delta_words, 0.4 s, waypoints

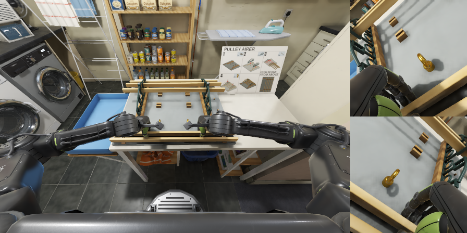R 130 503 319, 0 100 -3, -1 3 100, 18, tips 15 30 125, 21 64 125, 4 64 125, -13 64 122, -27 66 109. L -141 502 316, 0 100 -3, 1 -3 -100, 18, tips 15 -30 124, 21 -63 125, 4 -63 125, -13 -64 122, -28 -66 110. Base. Head 0 50. Camera 546, 0 77 64, 100 0 0

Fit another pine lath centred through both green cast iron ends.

R right 0 tipaway 0 close 18t500506500i500493500m500494500r500494500l500496500 L right 0 ccw 1 close 18t500495500i500507500m500506500r501507500l500508499 B501500500
